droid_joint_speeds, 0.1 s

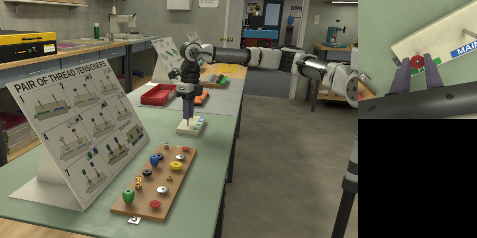R joints 85 92 -86 94 -87 94 -138, 669 -329 65, 1 0 -100, -54 -84 0, 22. Torso joints 563. Camera 781 711 399, -7 -94 -32, -100 7 3

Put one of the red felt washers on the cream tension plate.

[0.00, -0.02, -0.02, 0.00, -0.02, -0.02, 0.00, 0.85, 0.000]
